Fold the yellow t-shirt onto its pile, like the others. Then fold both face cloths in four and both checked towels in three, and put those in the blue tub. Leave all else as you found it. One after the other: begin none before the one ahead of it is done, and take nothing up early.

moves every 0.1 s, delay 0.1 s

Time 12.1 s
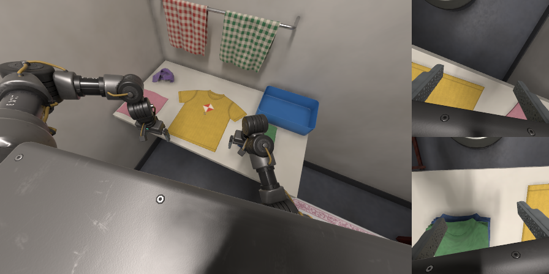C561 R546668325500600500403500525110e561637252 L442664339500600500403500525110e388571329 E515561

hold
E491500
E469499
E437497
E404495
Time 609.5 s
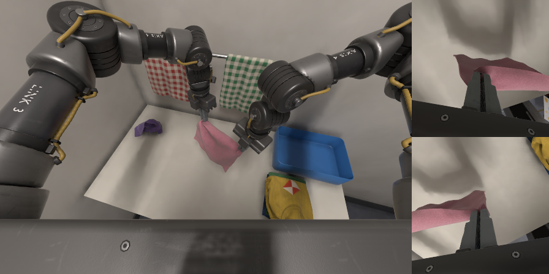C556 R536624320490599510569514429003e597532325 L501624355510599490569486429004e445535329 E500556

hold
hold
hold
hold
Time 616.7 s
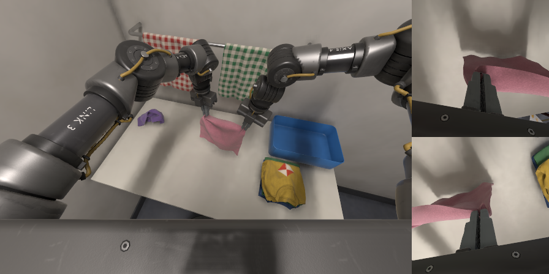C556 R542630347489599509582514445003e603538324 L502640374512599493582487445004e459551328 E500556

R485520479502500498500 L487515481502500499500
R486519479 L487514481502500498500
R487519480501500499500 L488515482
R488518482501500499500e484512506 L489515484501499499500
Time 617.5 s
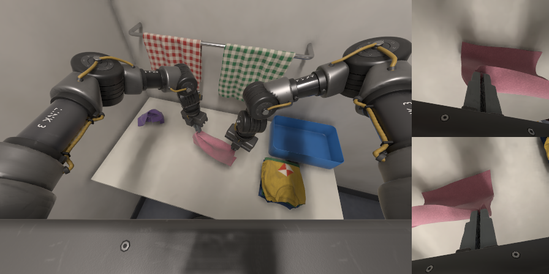C556 R532646330492599513582514445003e589550329 L492653359515599498582486445004e434559330 E500556

R488518481501500499500e480516504 L489515484501499499500
R488518481e479516503 L489515483
R488516482502500499500 L490513484501500499500
R488517481 L489514484501499499500
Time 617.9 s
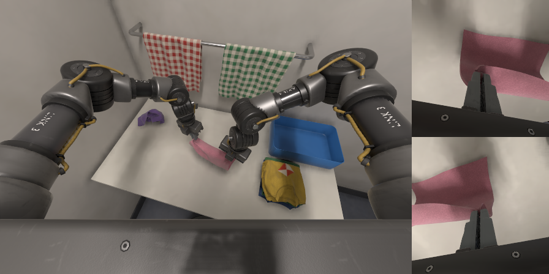C556 R526654323493599515583514445003e580557330 L488659352517599500582486445004e426563329 E500556

R487517481502500499500 L489515484501499499500
R487517482502500499500 L490514485502499499500
R488517482502500498500 L490514485502500499500
R489517482502500498500 L490514485503500499500
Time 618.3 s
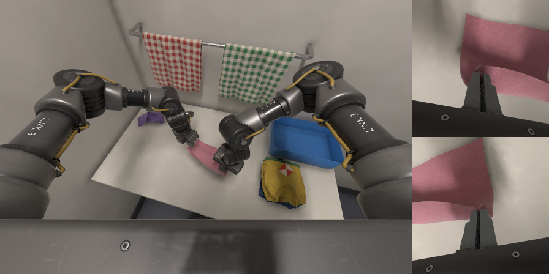C556 R521662315495598518583514445003e569565330 L483666345518598502583486446004e419568327 E500556

R488518482503500499500 L489514484503499498500
R488518482503500499500 L490513484502499498500
R488517481503500498500 L490513485502499498500
R488516481502500498500 L490513485503499498500
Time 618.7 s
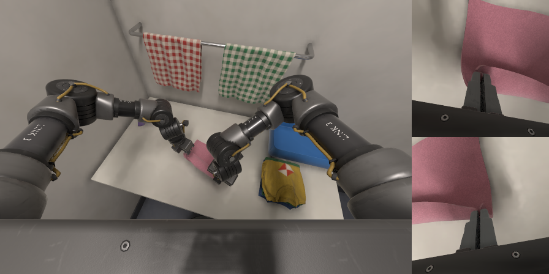C556 R516669307497598521583514446003e557574327 L479672339521598506583486445004e411573324 E500556

R487516481502501498500 L489514484
R487515481502501499500 L488513483502500499500
R488515481502500499500 L489512484
R488513482 L490511484
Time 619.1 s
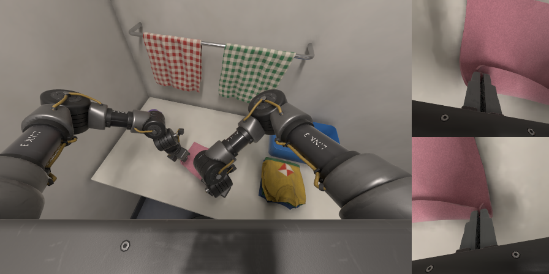C556 R511677298499597524582514445003e544582322 L474677332523597509582486445004e405578320 E500556

R489511484 L491509485
R492509487 L492507488
R495506490e488504494 L494505492
R497503494e492501497
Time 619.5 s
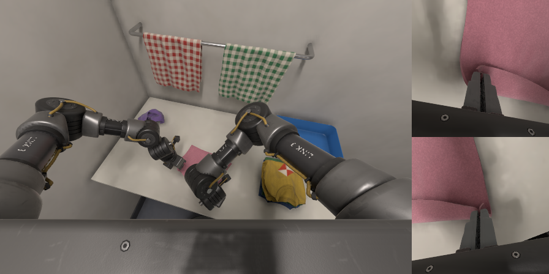C556 R506681292500597525583514445003e538587318 L470681326523597510582486445004e401581317 E500556

hold
hold
hold
R500503499 L499503498
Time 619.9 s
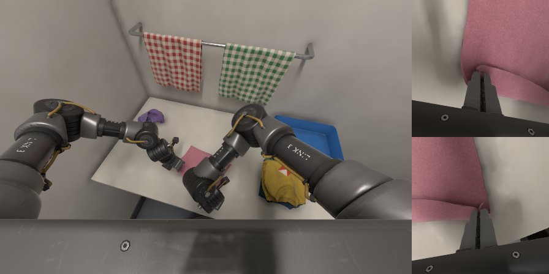C556 R506681291500597525583514445003e537587318 L470681326523597509582486445004e401581317 E500556

R499506498 L498507496
R498508497 L497509495
R498507497 L497507497
R499505498 L498504498
